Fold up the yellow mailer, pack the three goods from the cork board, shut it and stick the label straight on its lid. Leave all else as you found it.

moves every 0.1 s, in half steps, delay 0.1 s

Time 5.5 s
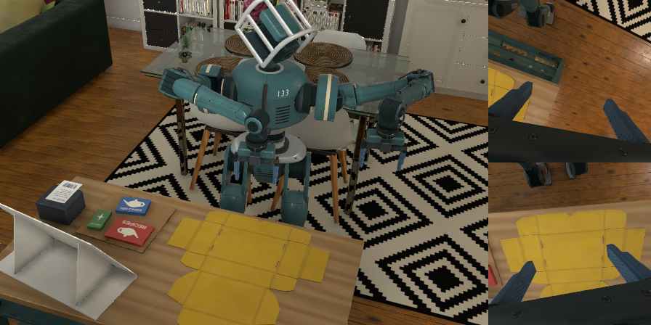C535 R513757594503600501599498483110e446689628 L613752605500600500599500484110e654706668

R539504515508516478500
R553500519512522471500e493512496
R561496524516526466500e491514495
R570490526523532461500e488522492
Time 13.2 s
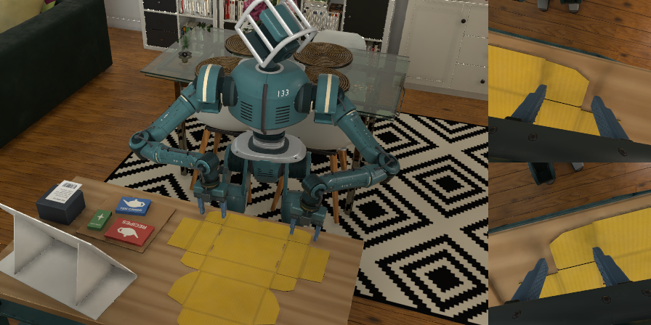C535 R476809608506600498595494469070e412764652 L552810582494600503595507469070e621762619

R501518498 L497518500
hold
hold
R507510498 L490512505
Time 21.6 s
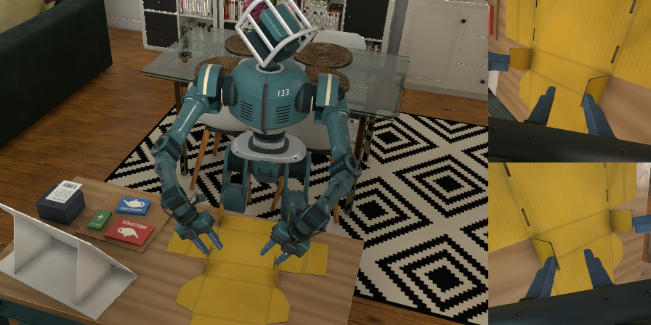C535 R482792547553584490583447483045e438753626 L519793540447584510583554484045e583752601

R528536495500500506500e520504496 L475538505500500494500
R518538497502500507495e518500494 L482538503498500493495
R511536496500500506500 L486536501498500496500
R510534498 L492534501
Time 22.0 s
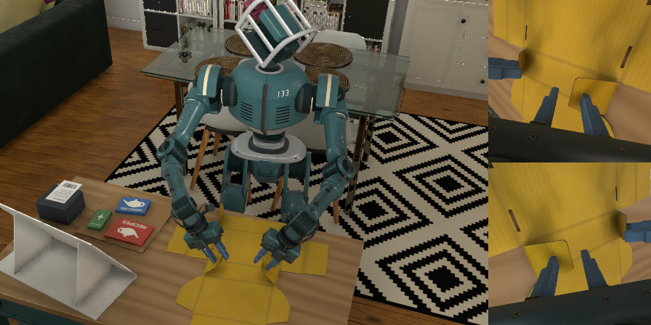C535 R486800546549587490585450483035e442754625 L515801541451586510585550483035e578754602

R508530499 L493530502
R506528500 L494528500
R503518500 L496518499
R498502499 L500502500
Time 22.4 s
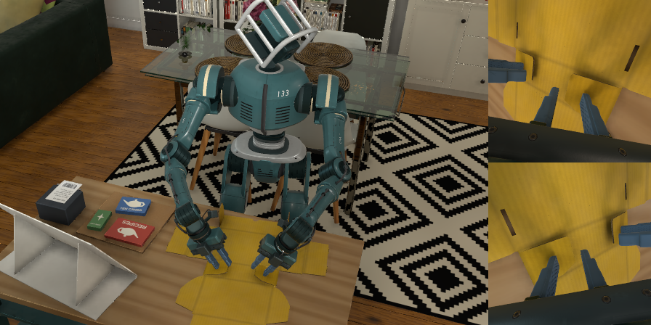C535 R488805546549587490585450483035e444756625 L514806541451586510585550483035e576755602

R492478501 L507472498
R482452503500500500505 L517448496500500497506
R472436505500500506500 L527438496499500492500e525470490
R471438507503500515510 L531440498497500485508e523464488
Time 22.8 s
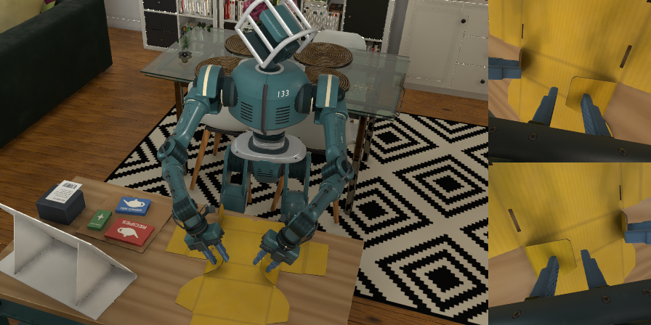C535 R484796547547588490586452483040e440753625 L517797540453588509586548483041e580752601

R475438505505500522500 L528440495497500479500
R475440508506500524505 L517440501494504476508
R453460528505500522500 L494462532487528484500
R427488551504500520506 L475488560481554494509
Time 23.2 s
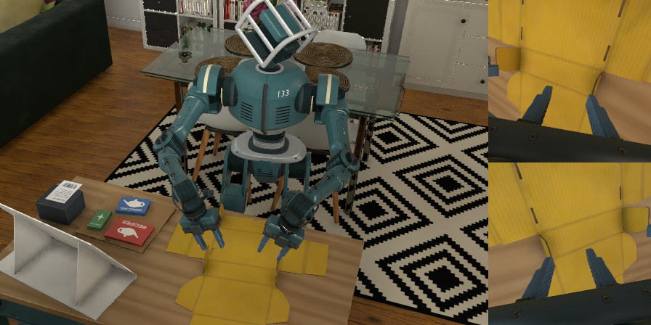C535 R477784550531595493593468482050e436746624 L520785542467594507590534473053e582745599

R419506565504500517500 L465504572480564499500
R423512568504500517505e426508547 L463502574482566500509
R432522571504500517500 L463502574482566500500
R438532573504500517506 L465504572480566502508
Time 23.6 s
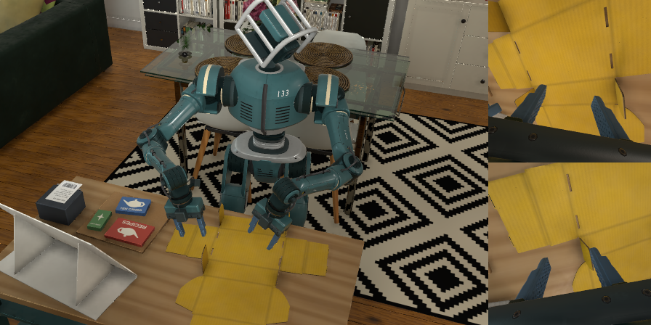C535 R460787565518598495596481481061e420748635 L512786558471595508565526429070e585750601

R442542577504500517500 L463512571479566500500
R446542575504500517500 L465524565480566499508e499512504
R461534558504500514500 L475548547482566500500e500514506
R475522539503500508500 L488566526480564502509
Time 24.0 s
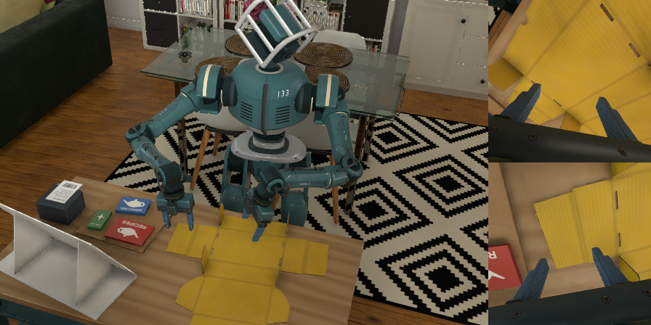C535 R449795580506600498598493480067e409751646 L505791572474596506522512403086e585754602

R487512518 L497578510480564502500
R496504505502500501503 L499578502482560500500
L498568499487538500500
L500550500
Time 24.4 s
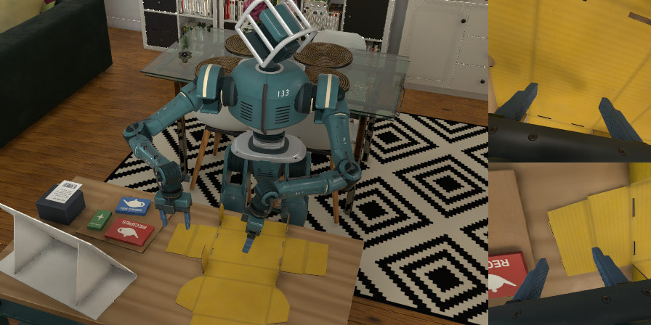C535 R447797582505600499598495480070e408751648 L505807573477597504481500402095e585759604

L500530500500502500500
L501514498
hold
hold
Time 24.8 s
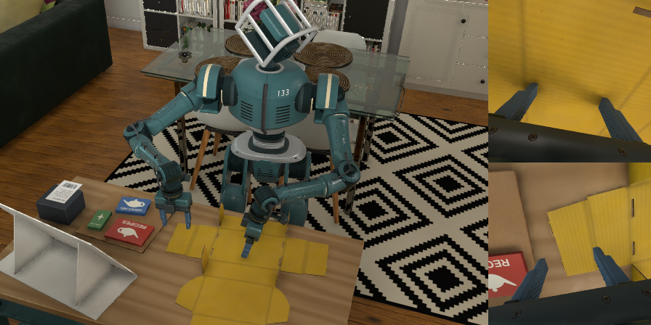C535 R447797582505600499598495480070e408751648 L505810573476597504480500402095e585760605

hold
hold
R498502499
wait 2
R500502497
hold
R500504497 L501514498
R501520498 L501516498
R501538498 L501518498
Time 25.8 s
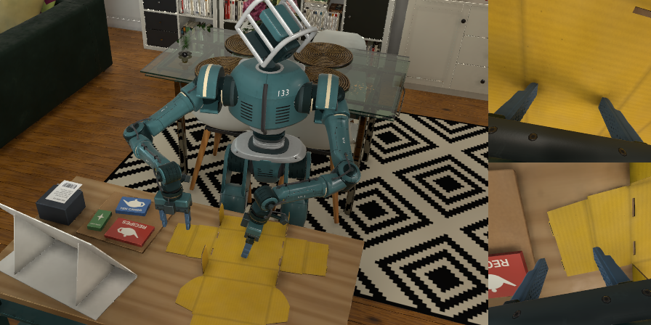C535 R447798582505600499598495480070e408752648 L505810573476597504480500402095e585760605

R501548498 L501520498
R501548498500498500500
R504542495
R507534495
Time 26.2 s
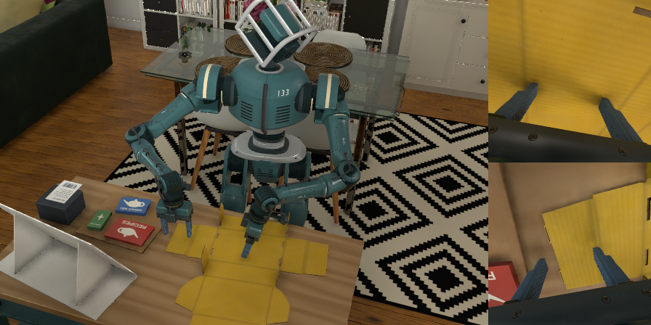C535 R448808582505600499598495481070e410756649 L505810573476597504480500402095e585760605

R511520496
R515508495
R520508496
R520506496
